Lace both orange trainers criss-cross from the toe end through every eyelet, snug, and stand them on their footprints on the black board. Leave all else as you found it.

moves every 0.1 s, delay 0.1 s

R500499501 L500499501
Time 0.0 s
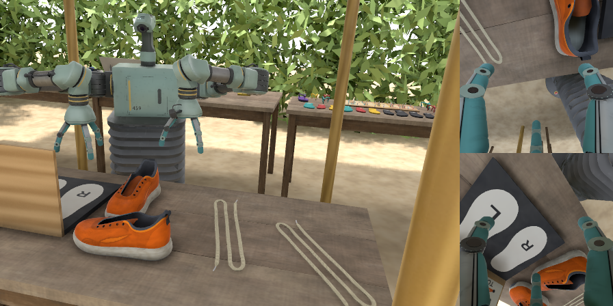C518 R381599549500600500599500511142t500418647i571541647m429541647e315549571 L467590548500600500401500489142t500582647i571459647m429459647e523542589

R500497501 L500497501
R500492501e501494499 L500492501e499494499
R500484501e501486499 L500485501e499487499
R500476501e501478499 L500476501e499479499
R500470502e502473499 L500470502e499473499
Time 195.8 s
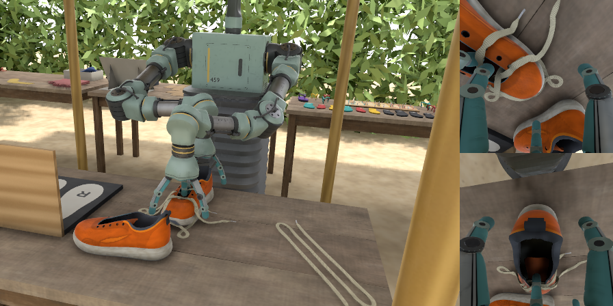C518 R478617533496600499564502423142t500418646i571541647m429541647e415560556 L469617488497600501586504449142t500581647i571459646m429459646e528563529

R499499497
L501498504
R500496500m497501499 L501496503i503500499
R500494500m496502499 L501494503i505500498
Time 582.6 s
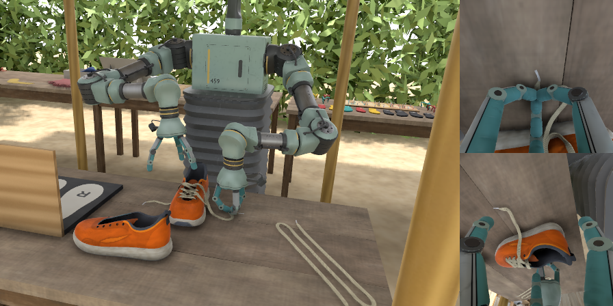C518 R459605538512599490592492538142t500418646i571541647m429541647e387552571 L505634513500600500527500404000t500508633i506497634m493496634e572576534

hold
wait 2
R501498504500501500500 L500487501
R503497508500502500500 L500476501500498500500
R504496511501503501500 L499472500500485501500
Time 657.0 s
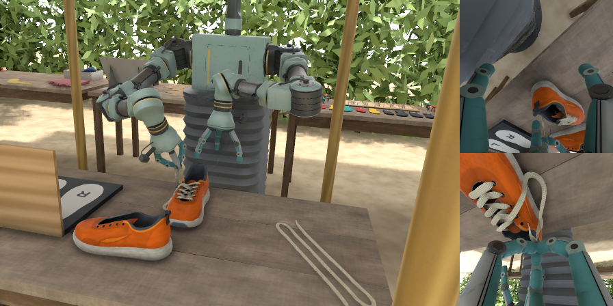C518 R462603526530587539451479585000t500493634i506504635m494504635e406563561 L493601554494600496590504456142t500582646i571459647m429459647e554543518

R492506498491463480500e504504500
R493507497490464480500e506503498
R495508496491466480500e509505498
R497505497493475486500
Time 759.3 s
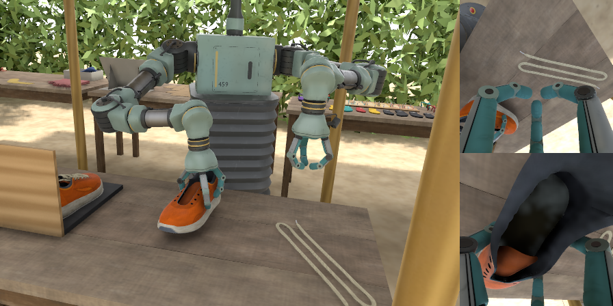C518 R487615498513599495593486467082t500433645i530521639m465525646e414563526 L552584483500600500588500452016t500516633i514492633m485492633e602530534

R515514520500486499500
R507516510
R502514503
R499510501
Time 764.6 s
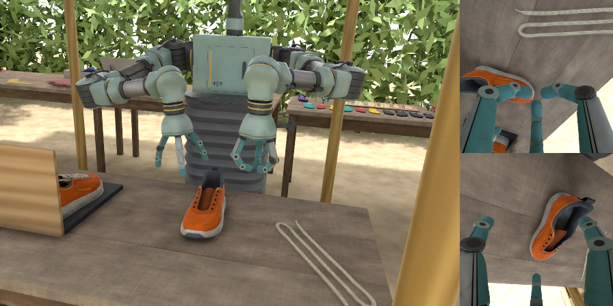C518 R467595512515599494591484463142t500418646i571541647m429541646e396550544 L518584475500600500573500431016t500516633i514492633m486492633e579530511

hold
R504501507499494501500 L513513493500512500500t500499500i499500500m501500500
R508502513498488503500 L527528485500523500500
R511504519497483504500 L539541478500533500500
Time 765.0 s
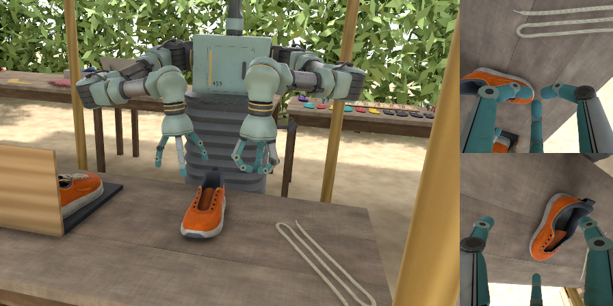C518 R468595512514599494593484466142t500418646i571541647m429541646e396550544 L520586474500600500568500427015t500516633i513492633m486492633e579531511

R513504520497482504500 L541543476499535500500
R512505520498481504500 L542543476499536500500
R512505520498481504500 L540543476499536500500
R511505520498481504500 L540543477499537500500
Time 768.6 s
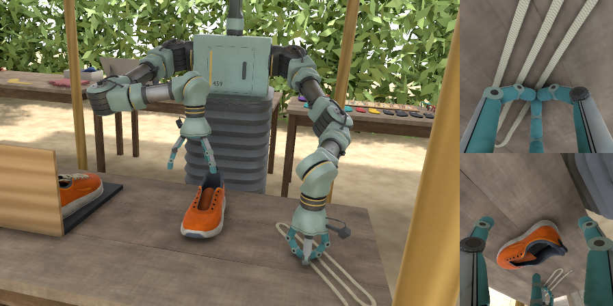C518 R477600527506600493598495517142t500418646i571541647m429541646e406554539 L551634453500600500476500403002t500509633i508495632m492496633e576562518

Lt500495500i495503500m505503500
Lt500494499i495503499m506503499
Lt500493498i499501499m507504498
Lt500495496i495503496m506503495
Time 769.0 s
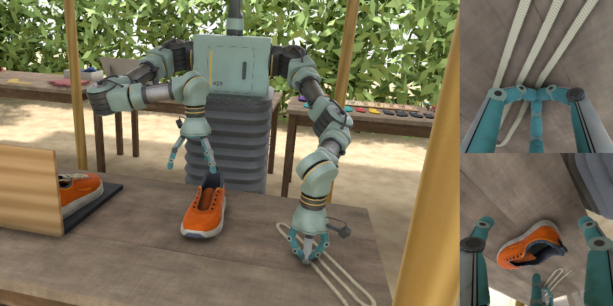C518 R477600527506600493598495517142t500418646i571541647m429541646e406554539 L551634453500600500476500403000t500507635i506496634m494496635e576562518

Lt500493495i492505494m508506493
L500501502t500493494i491506493m509506492
L500501502i491506494
hold
Lt500493495
L500497502
L500490502
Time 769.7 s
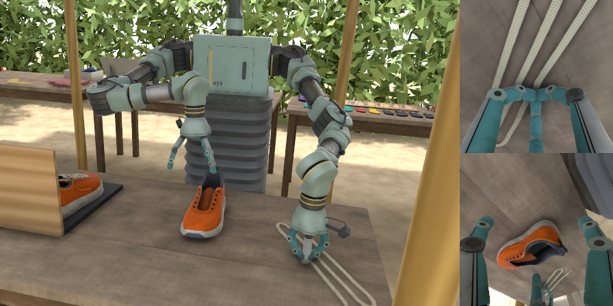C518 R477600527506600493598495517142t500418646i571541647m429541646e406554539 L551634453500600500476500403000t500506635i506496634m495496635e576562518

L493487511
L481487527
L470492544
L463496554
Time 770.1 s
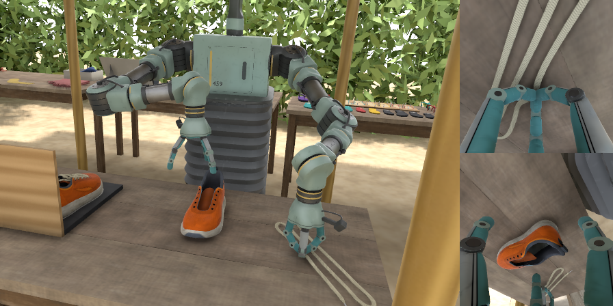C518 R477601527506600493598495517142t500418646i571541647m429541646e406554539 L548631457500600500476500403000t500506635i506496634m495496635e580562519

L461497556
L460498556
L460497555
L460498555
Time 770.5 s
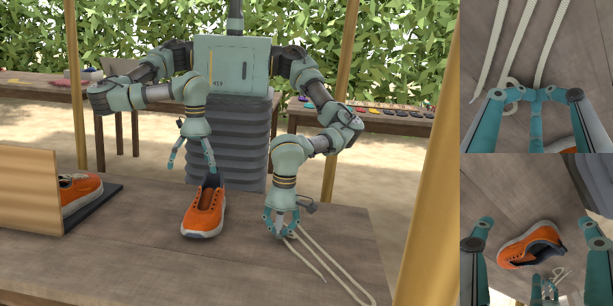C518 R477600527506600493598495517142t500418646i571541647m429541646e406553539 L535630476500600499476499403000t500506635i506496634m495496635e587566523

L468499545501500501500t500494495i493505494m507505493
L480502528t500500496i498502496m501501495
L492504512t500507498i505498498m495498497
Lt500509499i507497499m493496498
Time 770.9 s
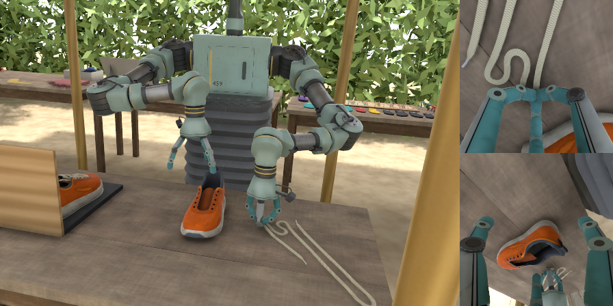C518 R477600527506600493598495517142t500418646i571541647m429541646e406554539 L526630489500600500476500403000t500507633i506496633m494496634e587568525

L500491501t500507500i507497500m494497500
L500470501i504498500
L500462501
L500470501
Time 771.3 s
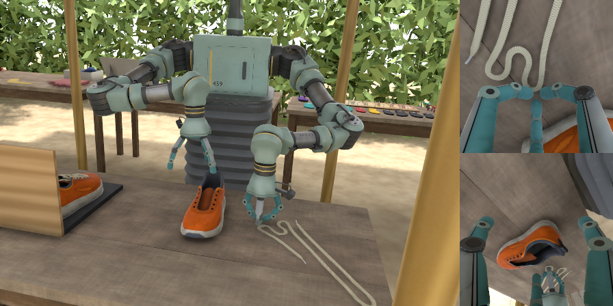C518 R477601527506600493598495517142t500418646i571541647m429541646e406554539 L526626490499600500476500403013t500515633i513493632m487493633e587567524

hold
hold
hold
hold
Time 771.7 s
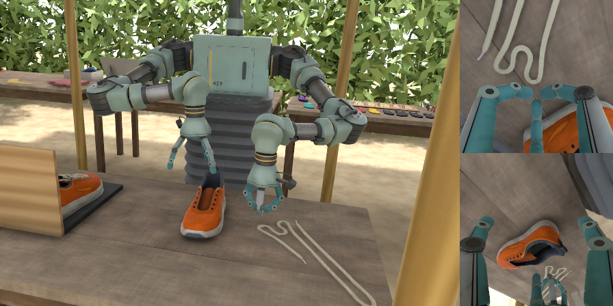C518 R477600527506600493598495517142t500418646i571541647m429541646e406554539 L526621490500600500476500403014t500515633i513493632m487493633e588563522

hold
L511499482500497500500
L523500464500494500500
L534500448500492500500
L536501446500492500500
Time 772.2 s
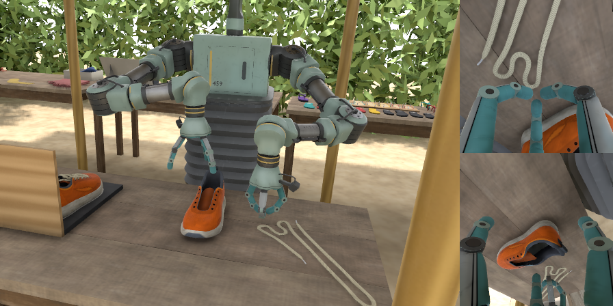C518 R477600527506600493598495517142t500418646i571541647m429541646e406554539 L528621485500600500479500402014t500515633i513493632m487493633e588562522

L537500445499492500500
L534500449499492500500
L524499465499494500500
L512499483
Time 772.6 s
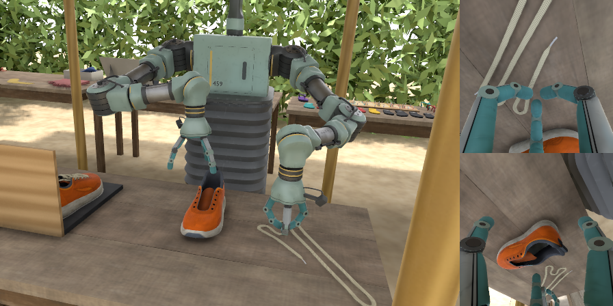C518 R477600527506600493598495517142t500418646i571541647m429541646e406554539 L540622465499600501488501401014t500515633i513493632m487493633e586560520

L503499496
hold
hold
L504517497
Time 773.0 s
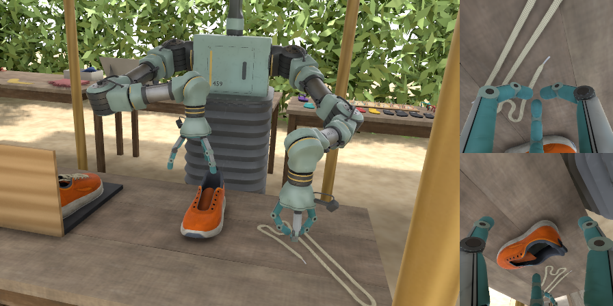C518 R477600527506600493598495517142t500418646i571541647m429541646e406553539 L543622461499600500491500400014t500515633i513493632m487493633e584559519

L508533493500499499500
L509536493
L505523496
L501511500
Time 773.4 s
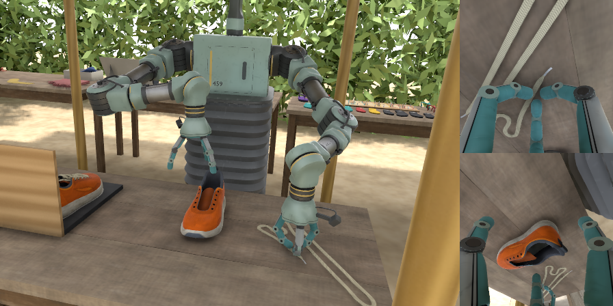C518 R477600527506600493598495517142t500418646i571541647m429541646e406554539 L546632458500600501492501400014t500515633i513493632m487493633e580563519

L500506502
L500503502
hold
hold
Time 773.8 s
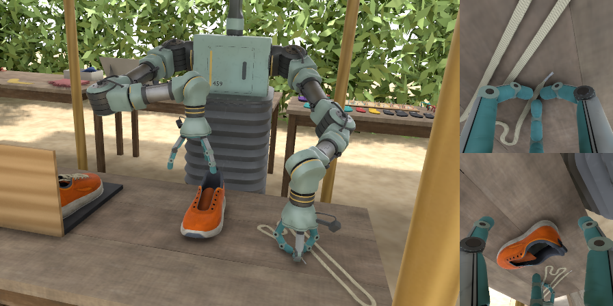C518 R477600527506600493598495517142t500418646i571541647m429541646e406553539 L546634458500600500492500400014t500515633i513493632m487493633e579564520

Lt500496500i497502500m504502500
Lt500495500i496502500
Lt500495500i496502500m504502500
Lt500496500i496502500m504502500
Lt500496500i496502500m504502500
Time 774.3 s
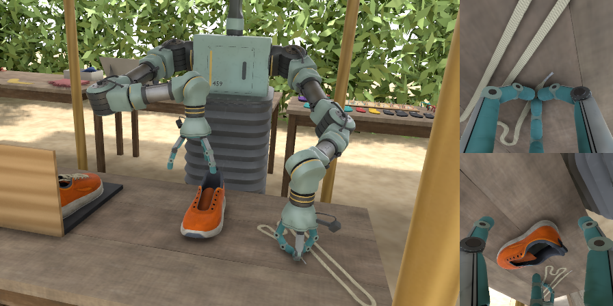C518 R477600527506600493598495517142t500418646i571541647m429541646e406554539 L546635458500600500492500400006t500510632i510495632m491495632e579564520

Lt500496500i496502500m504502500
Lt500495500i496502500m504502500
L500500502t500495500i495503500m505503500
L500500502t500494499
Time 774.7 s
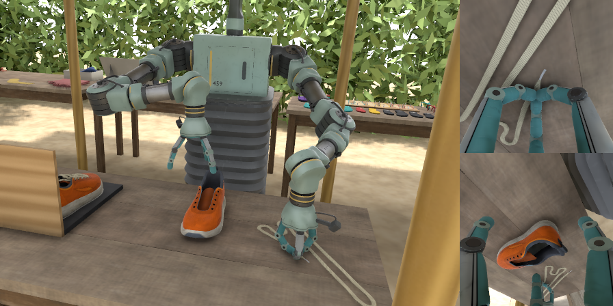C518 R477600527506600493598495517142t500418646i571541647m429541646e406554539 L546634458500600500492500400000t500507633i507496633m493496633e579564520

Lt500493498i498501498m506504498
L500501502t500496497i496502497m504503497
L500500502t500494495i493505494m507505494
Lt500493495i491506493m508506493
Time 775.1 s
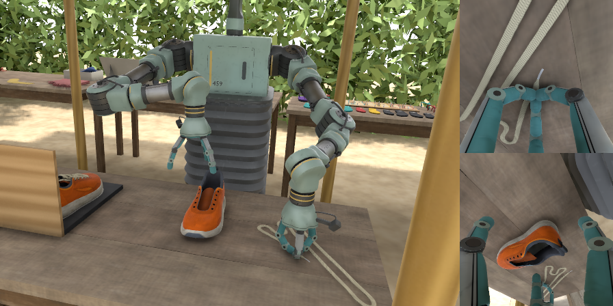C518 R477600527506600493598495517142t500418646i571541647m429541646e406554539 L546634458500600500492500400000t500506634i507495634m494496635e579564520

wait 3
L500487502
L499476502500497500500
L492469504499484500500
L485471507499468500500
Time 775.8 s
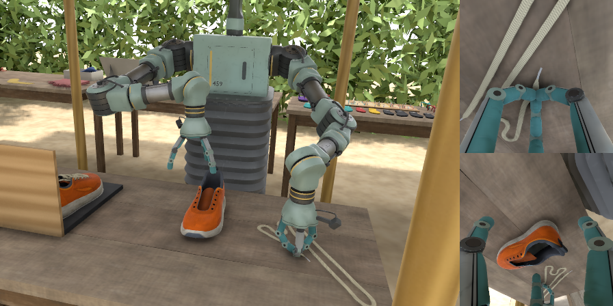C518 R477600527506600493598495517142t500418646i571541647m429541646e406554539 L546631458500600500492500400000t500506635i507496634m494496635e580563519

L478475511498456499500
L476477511498451499500
L475478512498450499500
L475480512498450500500
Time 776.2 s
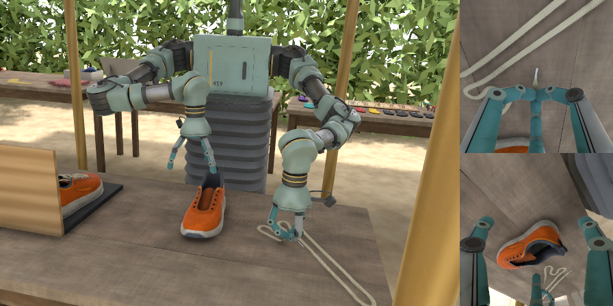C518 R477600527506600493598495517142t500418646i571541647m429541646e406553539 L540623461501600498534498406000t500506635i507496634m494496635e582560518

L474480512498450500500
L474482512498450500500
L473482512498450500500
L472484512498450501500
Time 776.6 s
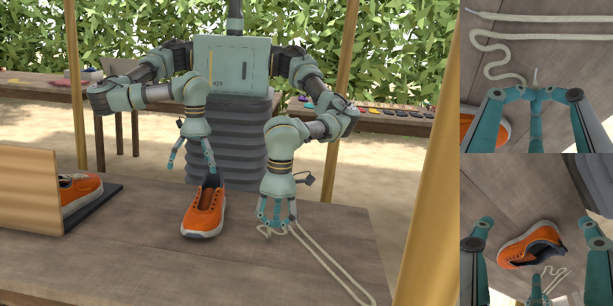C518 R477600527506600493598495517142t500418646i571541647m429541646e406554539 L531616464503600497580496440000t500506635i507496634m494496635e580556516

L472485512497450501500
L472486512497450501500
L471487513497450501500
L471488513497450501500
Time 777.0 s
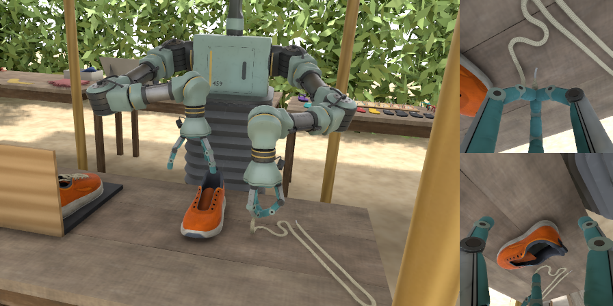C518 R477600527506600493598495517142t500418646i571541647m429541646e406554539 L522612468504600495600496494000t500506635i507496634m494496635e576551514

L470490513497450501500
L470492513496450502500
L470494514496450502500
L470496514495450502500
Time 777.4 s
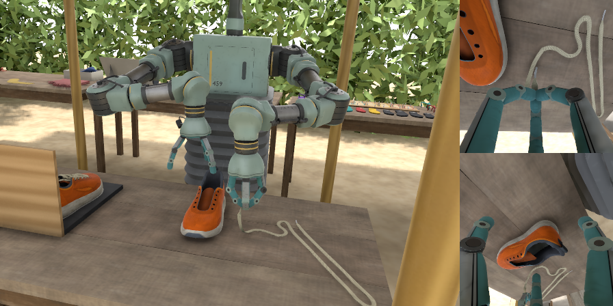C518 R477600527506600493598495517142t500418646i571541647m429541646e406554539 L512609472506600494587498550000t500506635i507496634m494496635e570546511

L470497514496450502500
L472498513496453502500
L480499509497467502500
L489499505498482501500
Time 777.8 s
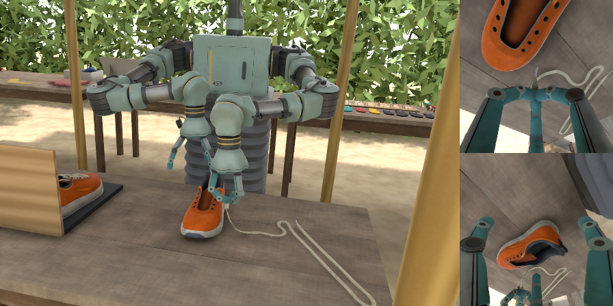C518 R477600527506600493598495517142t500418646i571541647m429541646e406553539 L502608477507600493546503589000t500506635i507496634m494496635e562542510

hold
hold
hold
hold
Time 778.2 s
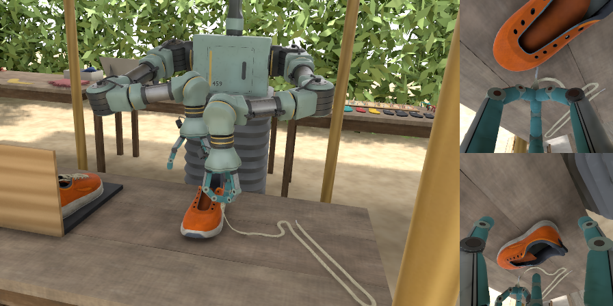C518 R477600527506600493598495517142t500418646i571541647m429541646e406554539 L499608478508599493531505595000t500506635i507496634m494496635e560541509

hold
L501499501
L502499501
hold
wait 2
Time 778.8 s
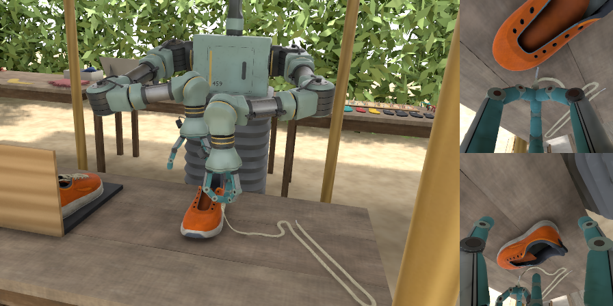C518 R477600527506600493598495517142t500418646i571541647m429541646e406554539 L500608478507599493531505595000t500506635i507496634m494496635e560541509

L500500504496494498500
L499502507492487496500
L497505510489482494500
L496507511488482494500
L497506508492487496500
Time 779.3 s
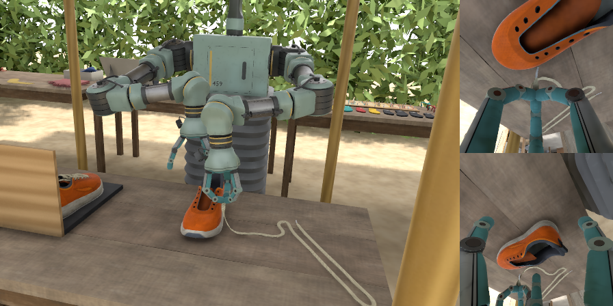C518 R477600527506600493598495517142t500418646i571541647m429541646e406554539 L500609479512598487520510597000t500506635i507496634m494496635e559540509

L499503505
hold
hold
hold
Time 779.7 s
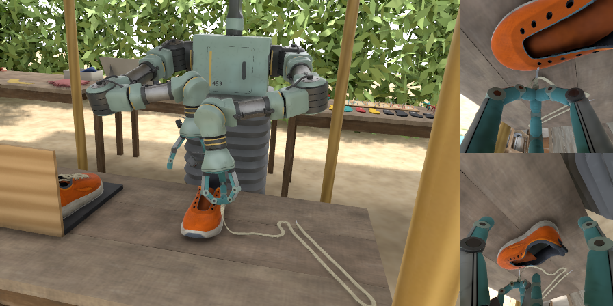C518 R477600527506600493598495517142t500418646i571541647m429541646e406554539 L499611481517597482510517598000t500506635i507496634m494496635e556539509

L501499501
L500500502
L500501502
L500502502
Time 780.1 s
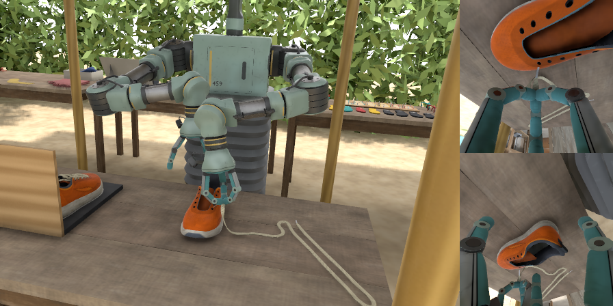C518 R477600527506600493598495517142t500418646i571541647m429541646e406554539 L499611481517597482510517598000t500506635i507496634m494496635e556539509

L499502502
L499502503
L498502504
L499502504
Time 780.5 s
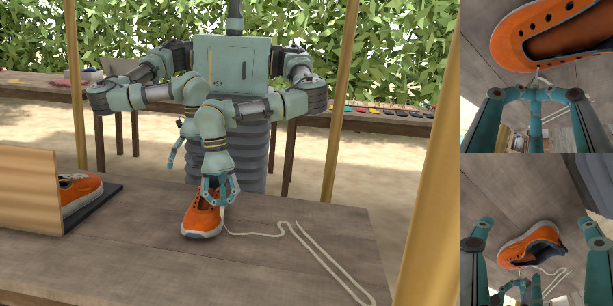C518 R477600527506600493598495517142t500418646i571541647m429541646e406554539 L499612481517597482510517598000t500506635i507496634m494496635e555540509

L498502504
hold
L499500502
hold
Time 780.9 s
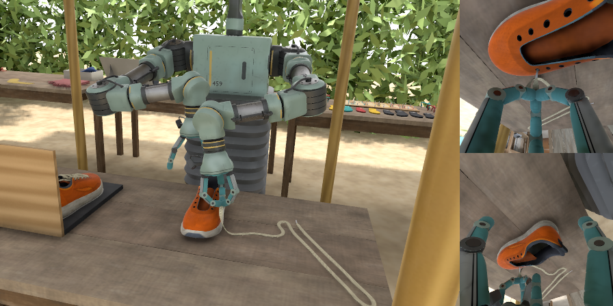C518 R477600527506600493598495517142t500418646i571541647m429541646e406554539 L498613482517597482510517598000t500506635i507496634m494496635e555541509

hold
R498510499500503500500 L500499501501499499500
R497522498500505501500 L499500502503498498500
R497532498500505501500 L499500502504497497500
R498533499 L499500501505496497500
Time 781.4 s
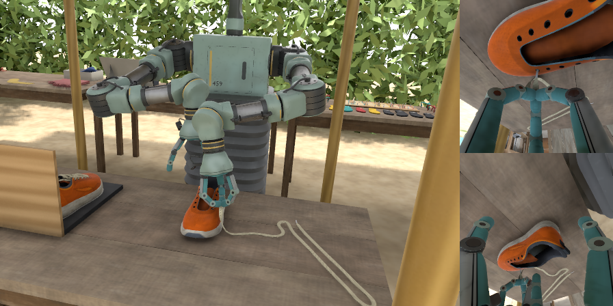C518 R477603526506600493599495514142t500418646i571541647m429541646e405556541 L498614482518597483509516598000t500506635i507496634m494496635e554541509

R499528500 L500500501505496497500
R500523501e501525513 L500500501506495497500
R501519501 L500500501506495497500
R501517501 L500500501507495497500
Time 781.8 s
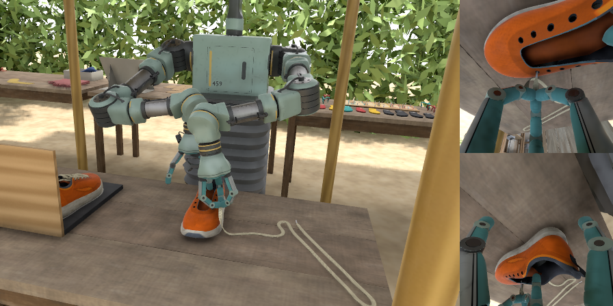C518 R476614526505600493599496512142t500418646i571541647m429541646e405564544 L497614483522597490505509599000t500506635i507496634m494496635e550541509

R501517501 L500500501507495497500
R501517501 L499501501507495497500
R501513501 L499501502507494496500
R501509501 L498502502508494496500
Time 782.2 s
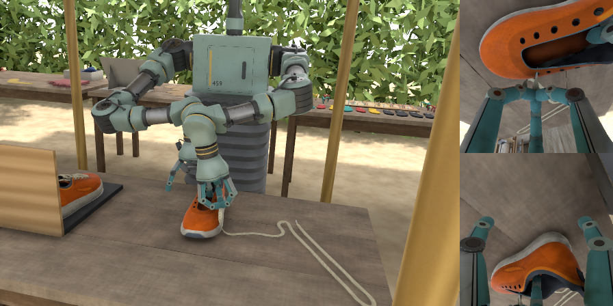C518 R476620526505600493599496512142t500418646i571541647m429541646e406570548 L497615483527596499499501600000t500506635i507496634m494496635e545541510

R500504501m500499500 L499502503509493495500
R500502501 L498503503509493495500
R500501501 L498502504507495496500
Rm500499501 L498502503
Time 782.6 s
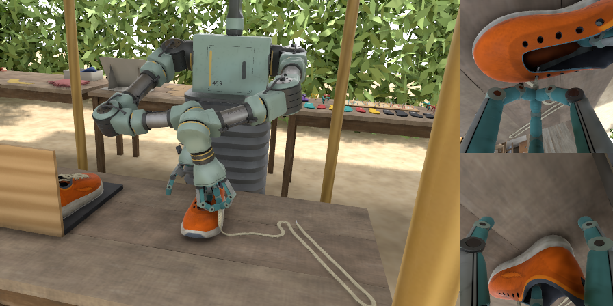C518 R476623526505600493599496512142t500418646i571541647m429541646e406572549 L497616484532594511491491599000t500506635i507496634m494496635e537542512

hold
L500500502
hold
hold
L500499502
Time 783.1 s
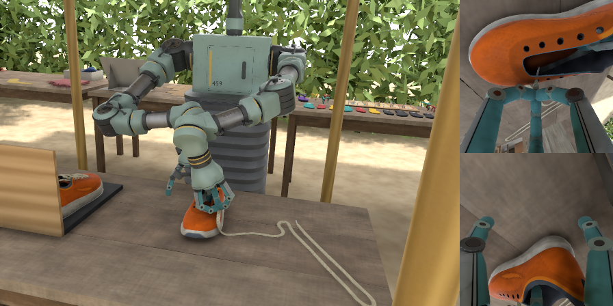C518 R476623526505600493599496512142t500418646i571541647m429541647e406572549 L496617484533593515489488599000t500506635i507496634m494496635e534543513

Rm501498500 L500500502
L499501503
L499501503
R501499501
R501498501m500498500
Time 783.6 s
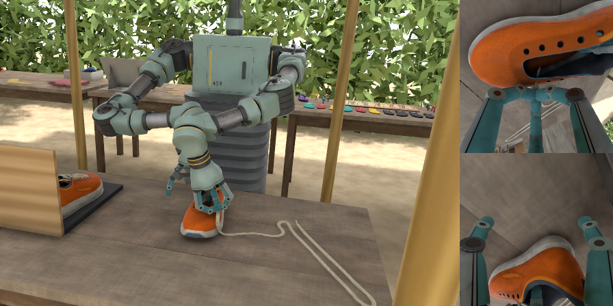C518 R476623526505600493599496512142t500418646i571541647m429541646e406572549 L495617485533593515489488599000t500506635i507496634m494496635e533543513

R501493501
R501487501
R501483501 L501499502
R500482501 L500500502
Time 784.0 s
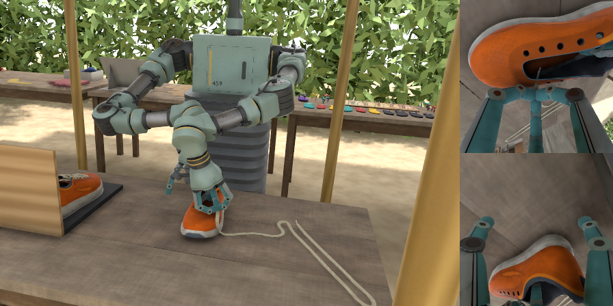C518 R476621526505600493599496512142t500418646i571541647m429541646e406571548 L495617485533593515489488599000t500506635i507496634m494496635e533543513

R500481501m501499501e499489493 L499500503
R500481501 L499501503
R501481501 L499501503
R501480501 L499501503
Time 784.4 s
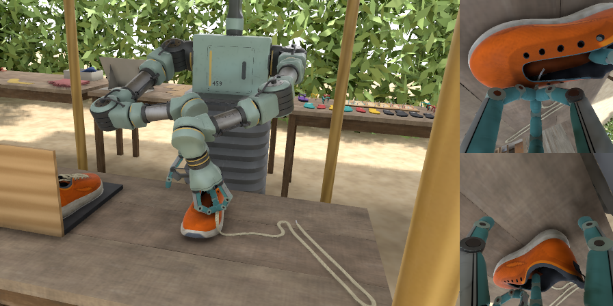C518 R476615526505600493599496512142t500418646i571541647m428540646e406567546 L495618485533593515489488599000t500506635i507496634m494496635e533544513

R501476501m501501500 L499500503
R502472501m500501500
R504469503500497500500 Lt500494495i492505494
R506469505500495500500 Lt500495496i493504496m506504495
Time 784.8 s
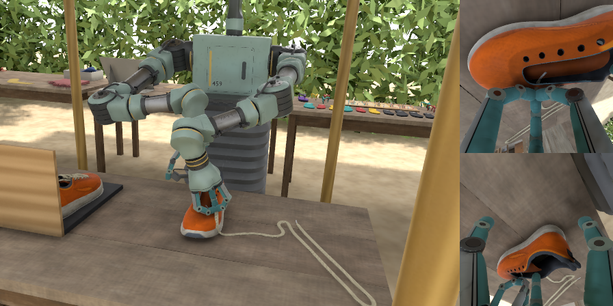C518 R476608526505600493599496512142t500418646i571541647m430540647e405560542 L494618486533593515489488599000t500506635i507496634m494496635e532544513

R505477505500495500500 Li494504496
hold
Li493504495
Li494504496
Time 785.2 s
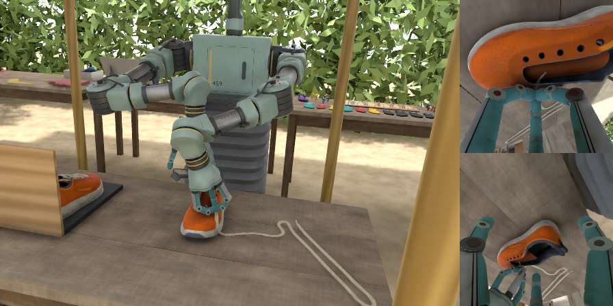C518 R477600527505600493598496517142t500418646i571541647m429541647e406552539 L494618486533593515489488599000t500506635i507496634m494496635e532544513

hold
Li493505495m506505495
Lt500494496i492505495m507505494
R502499501 Lt500494495i492505494
Lt500493495i491506494m508506493
R502498501
hold
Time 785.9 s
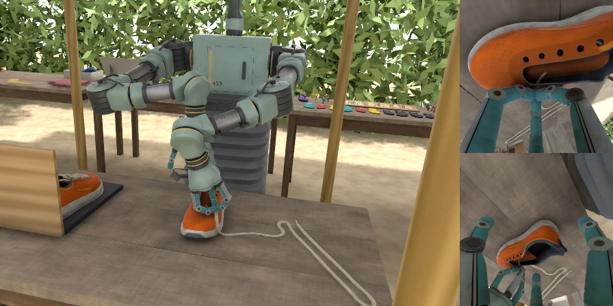C518 R477600527505600493598496517142t500418646i571541647m429541647e406552539 L494618486533593515489488599000t500506635i507496634m494496635e532544513

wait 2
L501498501
Lt500497496i495504495m505504495
L501497501t500504498i501500497m498500497
Lt500509499i506497498m494497498
R501499501 Lt500509499i506496499m493496498
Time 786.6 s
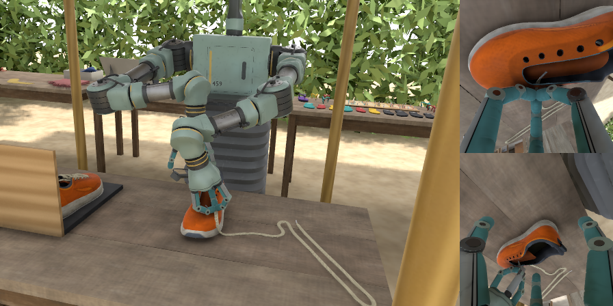C518 R478600527505600493598496517142t500418646i571541647m429541647e406552539 L494618486533593515489488599001t500508633i508496633m493496633e532544513

L502497501m495497500
L502494500t500502499
L501490499
L500488498
